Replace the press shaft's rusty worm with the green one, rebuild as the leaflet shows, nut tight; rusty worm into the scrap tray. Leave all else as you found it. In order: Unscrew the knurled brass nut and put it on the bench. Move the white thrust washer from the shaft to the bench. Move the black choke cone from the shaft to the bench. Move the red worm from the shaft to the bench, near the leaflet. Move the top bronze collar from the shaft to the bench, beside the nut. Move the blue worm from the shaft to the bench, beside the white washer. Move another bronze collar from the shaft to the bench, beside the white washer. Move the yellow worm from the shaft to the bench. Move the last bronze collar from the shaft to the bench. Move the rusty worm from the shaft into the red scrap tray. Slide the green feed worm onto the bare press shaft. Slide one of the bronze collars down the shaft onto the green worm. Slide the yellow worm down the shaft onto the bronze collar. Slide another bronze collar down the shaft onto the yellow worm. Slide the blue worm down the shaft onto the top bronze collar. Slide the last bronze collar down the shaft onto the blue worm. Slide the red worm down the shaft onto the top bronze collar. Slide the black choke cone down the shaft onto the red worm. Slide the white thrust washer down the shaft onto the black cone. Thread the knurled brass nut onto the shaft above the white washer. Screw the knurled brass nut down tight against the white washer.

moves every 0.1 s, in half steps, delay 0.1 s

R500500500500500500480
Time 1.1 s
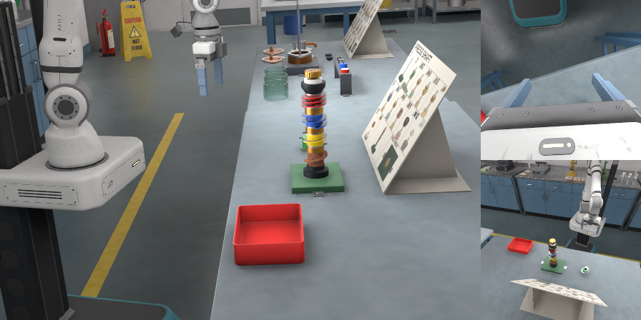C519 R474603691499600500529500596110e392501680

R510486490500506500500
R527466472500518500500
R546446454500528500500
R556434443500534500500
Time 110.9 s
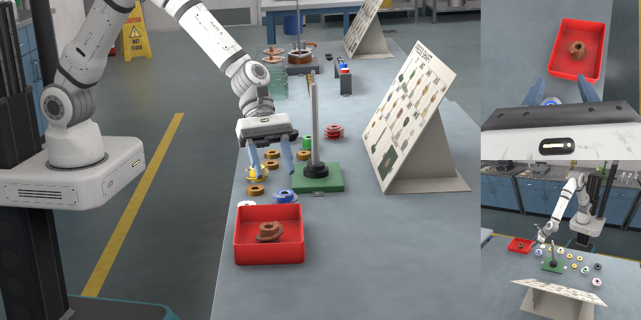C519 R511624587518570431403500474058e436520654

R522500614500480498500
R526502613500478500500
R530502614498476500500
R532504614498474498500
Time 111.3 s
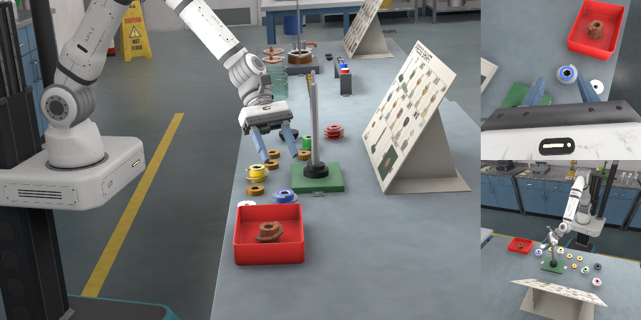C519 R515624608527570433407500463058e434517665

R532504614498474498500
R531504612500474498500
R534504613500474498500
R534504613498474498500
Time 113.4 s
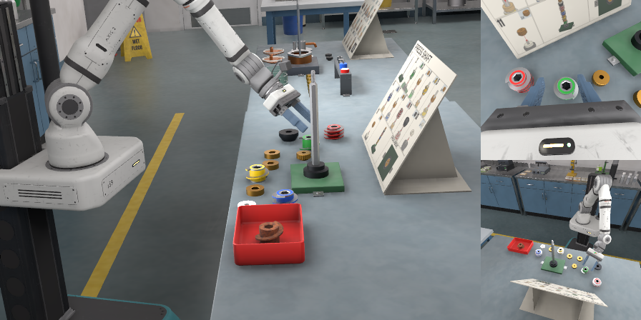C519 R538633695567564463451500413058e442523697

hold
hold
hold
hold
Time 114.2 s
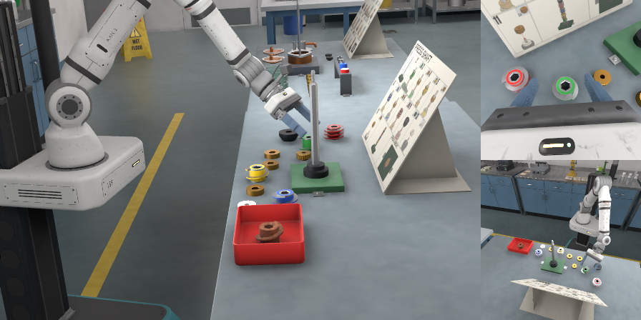C519 R539635694567564463451500413083e444524697

R500542498
R500522500
hold
R498500500
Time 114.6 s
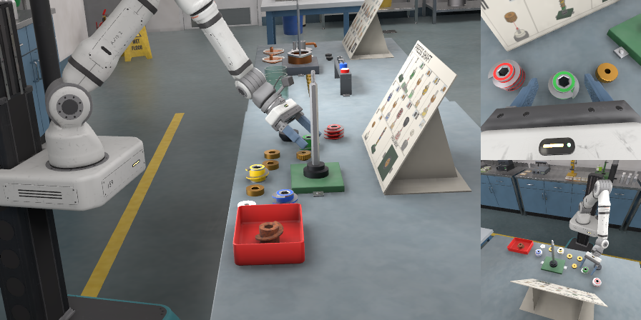C519 R539643693567564463451500413083e448529698

hold
R500500500500500502460
R500498500500500502460
R500498500500500500460
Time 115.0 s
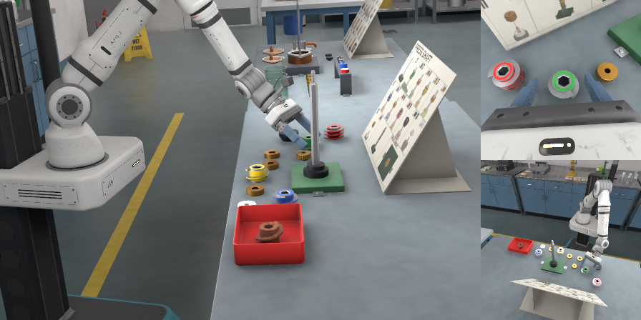C519 R539643693567565463452500413083e448529698

R500500500500500500460
R500500500500500500464
hold
hold
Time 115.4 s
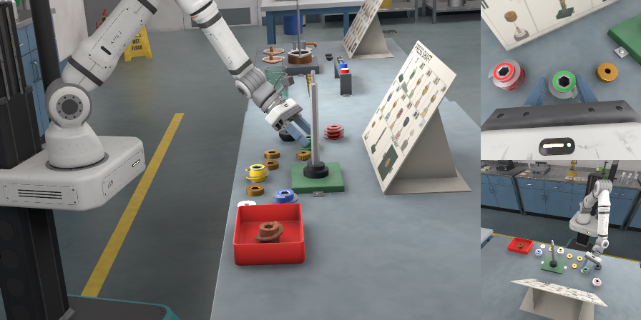C519 R539643693567565463451500413047e448529698

hold
R500484500
R500458500
R500426498500502498500
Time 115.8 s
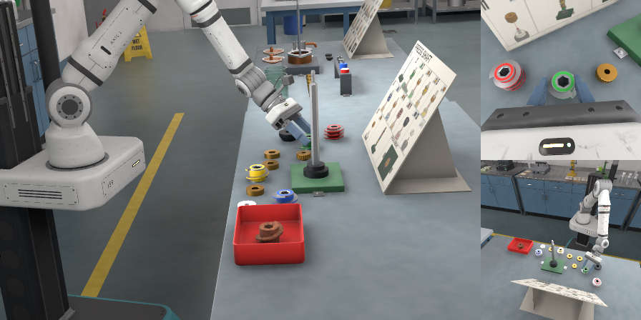C519 R539642693566565463452500413046e448528698

R498404498500506498500
R498392498500512500500
R498388498500514500500
R500388498500516500500
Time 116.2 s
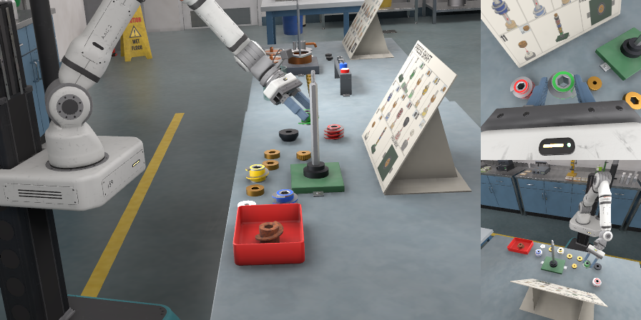C519 R539622693564565459447500415046e438520696

R499388494500516498500
R500388490500518498500
R498390480498518500500
R497394468498518500500
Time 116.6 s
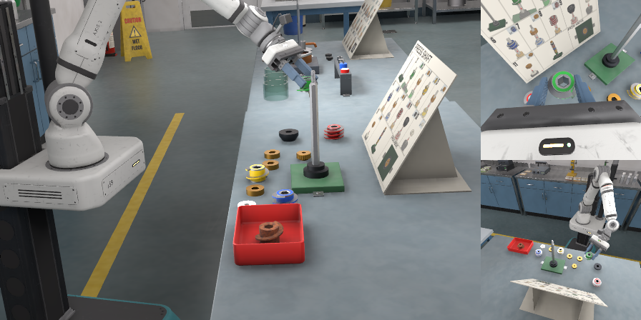C519 R538600691559565452437501422046e428514694

R496400454500520498500
R498408439500522498500
R499420425500522500500
R498434411498520500500
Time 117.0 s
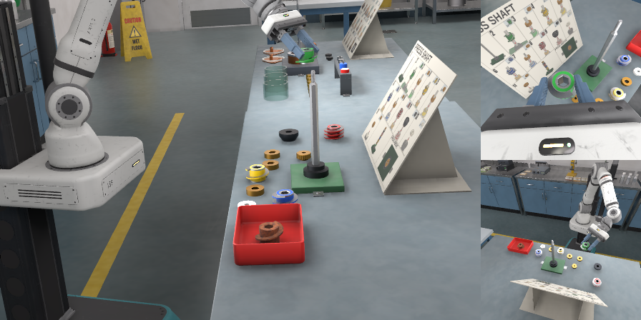C519 R538580681552565444427500432046e423510690

R496450401498520500500
R496466395500520500500
R498480392500518498500
R498490390500516498500
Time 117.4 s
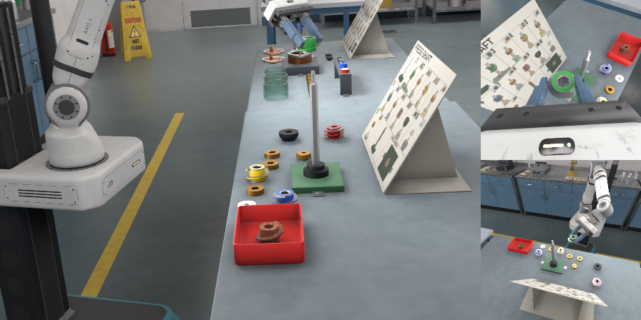C519 R538571660543565438418500443046e422510685

R498496390498514500500
R497500396498514500500
R498502411498512500500
R498500439500508498500
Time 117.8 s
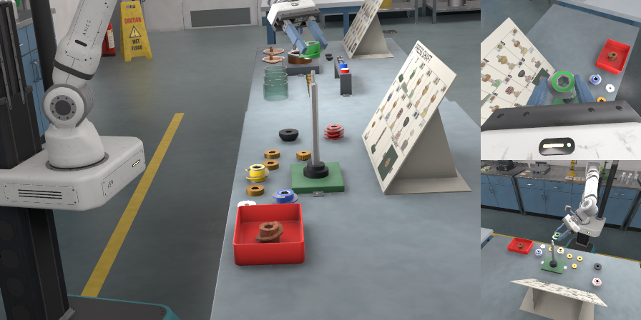C519 R537571638537565433412500452046e424510678

R498498472
hold
hold
hold
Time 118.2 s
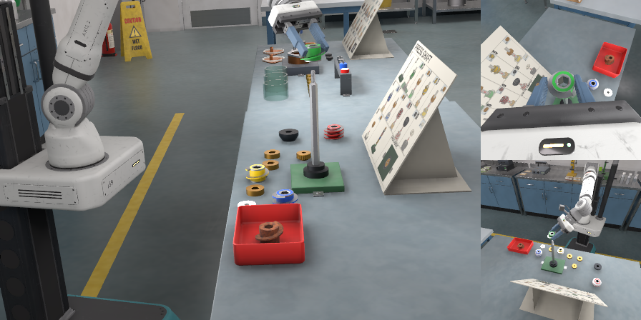C519 R537571633535565432411500454046e425511676

hold
hold
R500500502
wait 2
R498498500
hold
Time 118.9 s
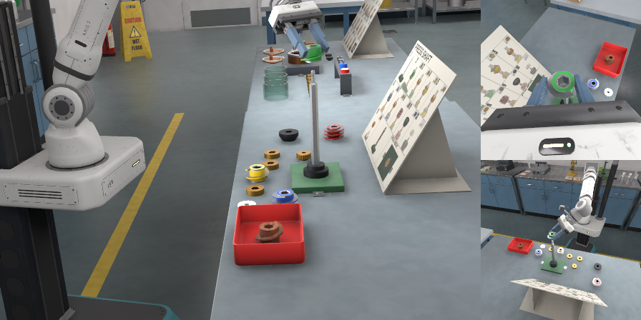C519 R537571633535565432411500454046e426511676

R498500500
R498516500
R498532500
R500546500
R498552500
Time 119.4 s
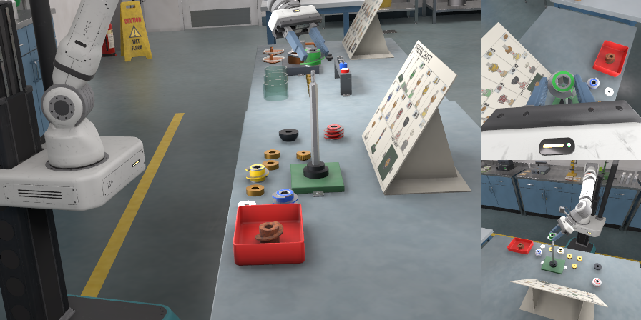C519 R537574633535565432411501454046e426511676

R498558502
R498566500
R500584500
R500600500
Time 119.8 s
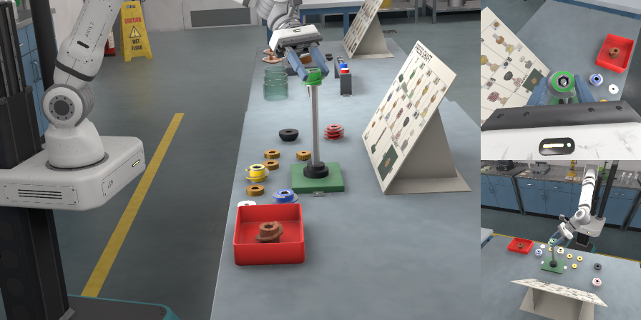C519 R537587633536564432411501454046e430513676

R500608502
R500610502500500500500
R500612502
R498608502
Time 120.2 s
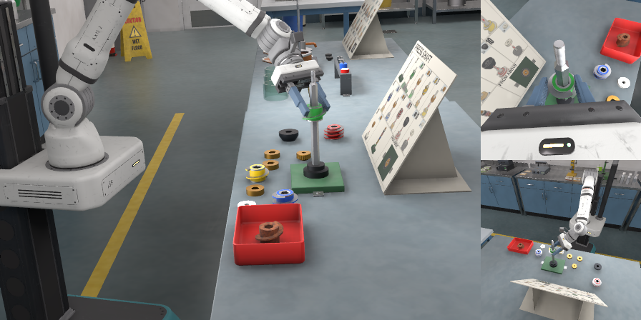C519 R537608633535564432411500454046e439519675

R498592502
R500572502
R498550502
R498536502
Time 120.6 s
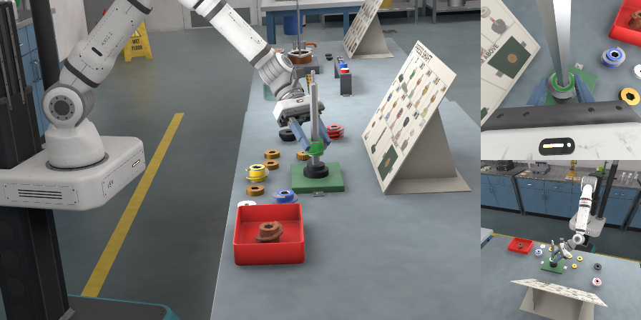C519 R537628633535564432411500454046e448526675

R500518502
R500504502
hold
hold
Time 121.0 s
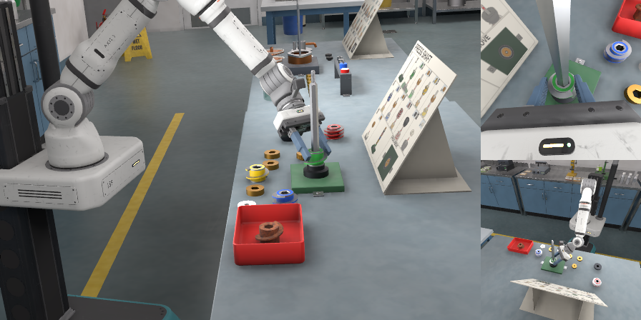C519 R537633633535564432411500454046e451528675

R500498500
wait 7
R500500500500500500533
hold
hold
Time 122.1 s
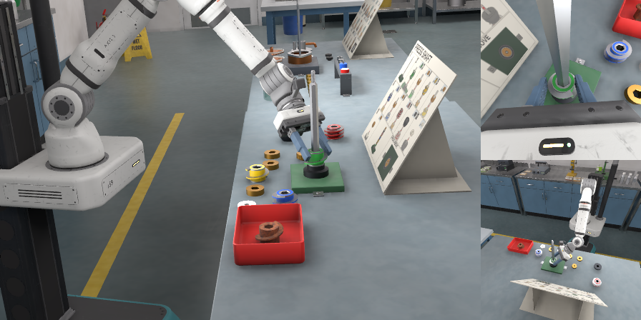C519 R537633633535564432411500454053e451528675

hold
hold
hold
R497498505
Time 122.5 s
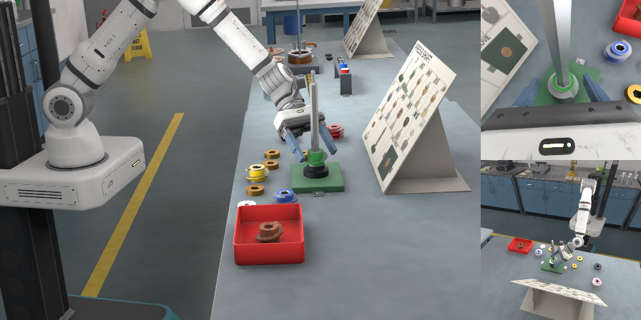C519 R537633633535564432411500454079e451528675

R487492525
R475484548
R463476567
R452476571
